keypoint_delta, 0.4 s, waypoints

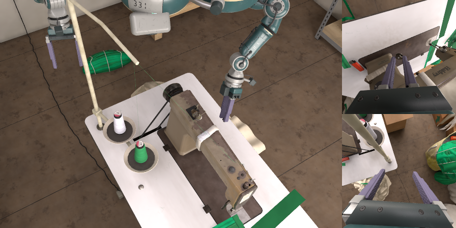R -339 941 849, 6 93 -37, -99 0 -15, 80. L 249 1118 749, -13 87 -48, 39 -40 -83, 19. Camera 1268, 3 83 56, 100 -4 0

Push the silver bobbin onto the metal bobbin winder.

R500500500 L448437491540491492570495483
